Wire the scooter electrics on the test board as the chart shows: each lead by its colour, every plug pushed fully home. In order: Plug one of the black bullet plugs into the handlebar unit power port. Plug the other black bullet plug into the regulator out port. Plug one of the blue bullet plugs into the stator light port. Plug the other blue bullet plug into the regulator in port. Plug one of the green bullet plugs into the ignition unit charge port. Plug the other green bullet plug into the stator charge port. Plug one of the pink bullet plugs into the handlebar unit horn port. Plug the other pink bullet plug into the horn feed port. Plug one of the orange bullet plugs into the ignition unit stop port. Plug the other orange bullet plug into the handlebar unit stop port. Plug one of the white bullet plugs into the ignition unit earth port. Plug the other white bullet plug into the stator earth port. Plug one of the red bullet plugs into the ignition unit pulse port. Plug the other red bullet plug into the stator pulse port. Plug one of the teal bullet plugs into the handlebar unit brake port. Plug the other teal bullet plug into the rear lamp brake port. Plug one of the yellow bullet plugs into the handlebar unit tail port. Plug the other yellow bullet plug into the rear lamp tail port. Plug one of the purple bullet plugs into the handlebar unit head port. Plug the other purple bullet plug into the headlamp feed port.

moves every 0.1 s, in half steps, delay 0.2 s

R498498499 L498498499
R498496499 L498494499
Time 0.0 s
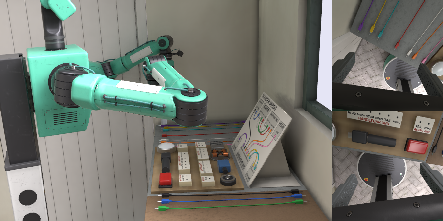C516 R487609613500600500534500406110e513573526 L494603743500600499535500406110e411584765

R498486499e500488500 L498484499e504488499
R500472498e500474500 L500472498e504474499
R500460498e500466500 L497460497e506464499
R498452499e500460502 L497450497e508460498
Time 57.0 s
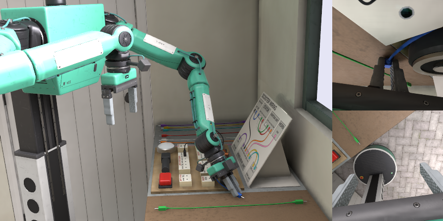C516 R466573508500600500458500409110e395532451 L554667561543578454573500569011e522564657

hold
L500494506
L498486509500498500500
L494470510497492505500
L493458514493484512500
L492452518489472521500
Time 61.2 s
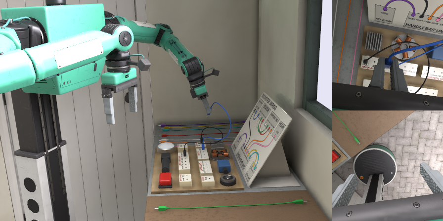C516 R466573508500600500458500409110e395532451 L537621663540592500500500400011e485536745

L481594515500502469500
L485578508500500477500
L491558504499500488500
L494538501
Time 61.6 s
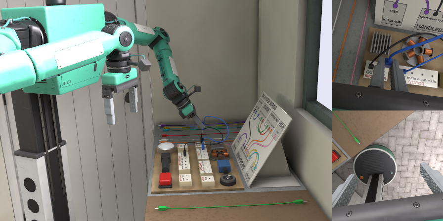C516 R466573508500600500458500409110e395532451 L532642668561579500500500400011e484547743

L498522500501500498500e510514489
L500508500e509506494
L500500500
hold
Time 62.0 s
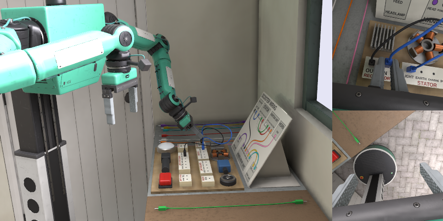C516 R466573508500600500458500409110e395532451 L531650668565576500500500400011e485551741

hold
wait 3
L498498499
hold
hold
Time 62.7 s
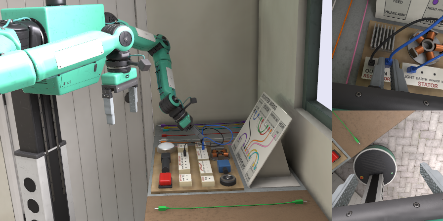C516 R466573508500600500458500409110e395533451 L531650668565576500500500400011e485551741

hold
L498500500
L498504500
L498508500
L498510500
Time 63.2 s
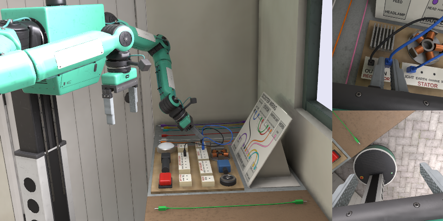C516 R466573508500600500458500409110e395533451 L531651668565576500500500400011e485551741

L498510500
L498510500
L498510500
L496510501
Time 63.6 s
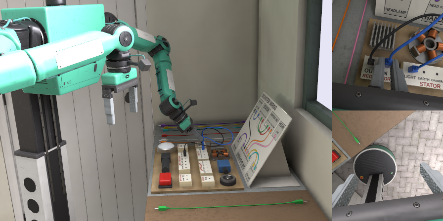C516 R466573508500600500458500409110e395533451 L531653668565576500500500400011e485553740

L496510501
L496512501
L496512501
L496512501
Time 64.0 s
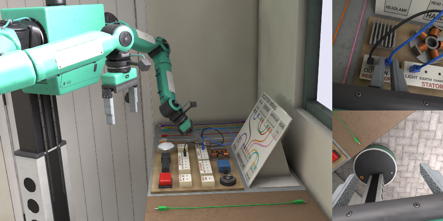C516 R466573508500600500458500409110e395533451 L531655668565576500500500400011e485555740

L498516500
L498518500
L498518500
L500500500500500500500
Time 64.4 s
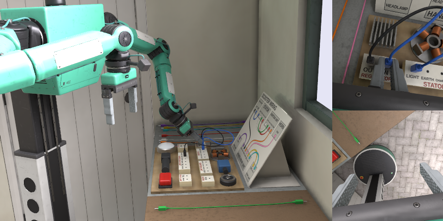C516 R466573508500600500458500409110e395533451 L531657668565576500500500400011e484556739

L498500500499500502500
hold
L498500500
hold
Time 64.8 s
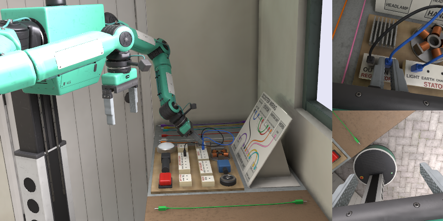C516 R466573508500600500458500409110e395533451 L531657668565576500500500400011e484556739

hold
L498498500500500502500
L498496500
hold
hold
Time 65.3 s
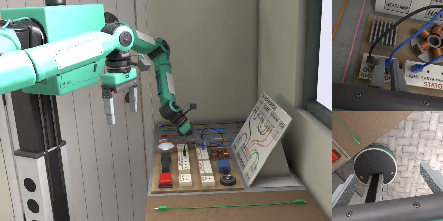C516 R466573508500600500458500409110e395533451 L531657668565576500500500400011e484556740

hold
L498496500500500500515
L498496500500500500507
hold
hold
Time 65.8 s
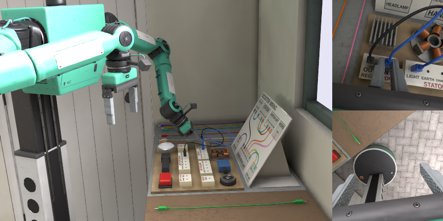C516 R466573508500600500458500409110e395532451 L531656668564576499500499400024e484555740

L494494501
L490488501
L483476498
L475462498
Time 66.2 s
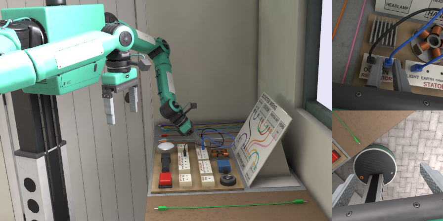C516 R466573508500600500458500409110e395533451 L531656669564577499500499400018e484555740

L471444491500500506500
L470424481499500513500
L475406467501500518506
L479396456501500527500
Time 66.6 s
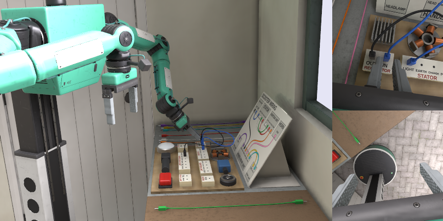C516 R466573508500600500458500409110e395533451 L526646667562579499500499400018e483548743

L482394445500500533500
L483402432501500535500
L481420418499500535500e549520459
L478444404499500537500
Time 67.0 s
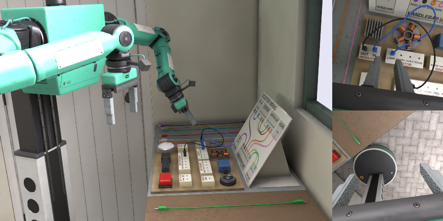C516 R466573508500600500458500409110e395533451 L522627659548588499500499400024e485542744

L476466390501500537500
L475484376501500535500
L472494371499500535500
L469498370499500535500e562562371
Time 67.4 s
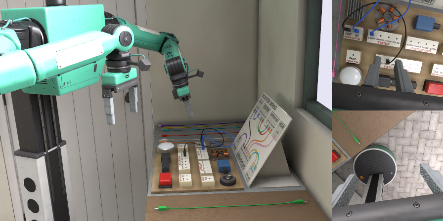C516 R466573508500600500458500409110e395533451 L517614636520598500500500400024e502555725

L470498372499500535500e553552367
L472498373499500535500e542546366
L472500373501500535500e532542366
L472498373501500535500
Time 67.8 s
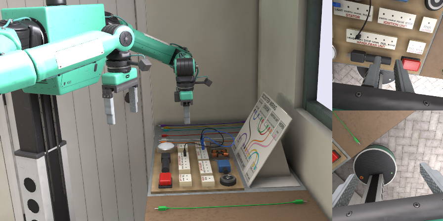C516 R466573508500600500458500409110e395532451 L512614607493600499500499400024e513567697

L471504375499500535500
L472512379498498533500
L474528391498498533500
L477550403499500535500
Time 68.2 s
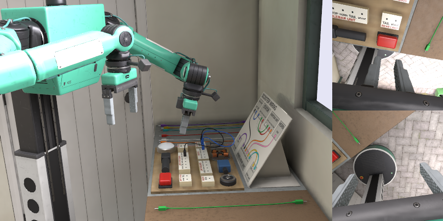C516 R466573508500600500458500409110e395532451 L506614580466594500500500400024e516574669

L481574416499500535500
L483594426498500533500
L483604434498498532500
L481606443499498529500
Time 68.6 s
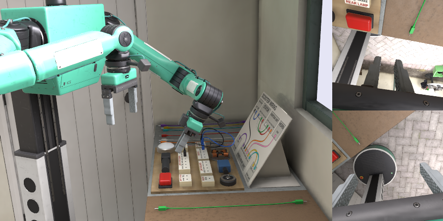C516 R466573508500600500458500409110e395532451 L501627559442582500501500400024e509582646

L482596453498500525500
L479584464499500519500
L480564478499498511500
L484542494
